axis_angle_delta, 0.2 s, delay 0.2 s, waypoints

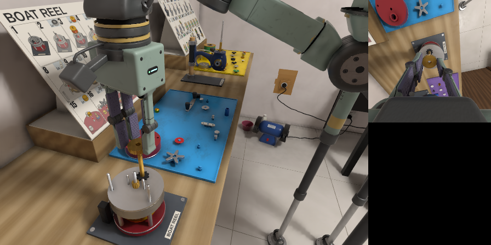R 676 239 175, 0 0 -100, -87 50 0, 32. Camera 586 512 387, 5 -84 -55, -100 -6 1

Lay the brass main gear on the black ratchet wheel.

position: 0.0 0.0 -2.1; gripper: 0.1
